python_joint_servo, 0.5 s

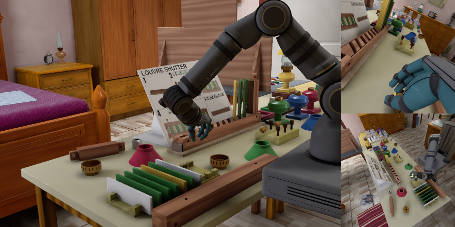R joints -25 35 12 102 130 -80 -4, 445 95 102, 35 -23 -91, -27 -95 13, 12, tips 13 27 104, 20 52 105, 6 52 105. Torso joints 518. Base. Camera -262 1008 479, 64 -72 -25, -75 -66 -3
arm.servo_j([-0.443, 0.608, 0.215, 1.788, 2.264, -1.398, -0.073])
arm.gripper.move(0.012)
arm.move_thumb(0.013, 0.027, 0.104)
arm.move_index(0.020, 0.052, 0.105)
arm.move_middle(0.006, 0.052, 0.105)
torso.move(0.518)
base.move(0.000, 0.000, 0.000)

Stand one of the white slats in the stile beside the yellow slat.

arm.servo_j([-0.492, 0.756, 0.339, 1.476, 2.471, -1.533, -0.415])
arm.gripper.move(0.013)
arm.move_thumb(0.012, 0.026, 0.104)
arm.move_middle(0.005, 0.052, 0.105)
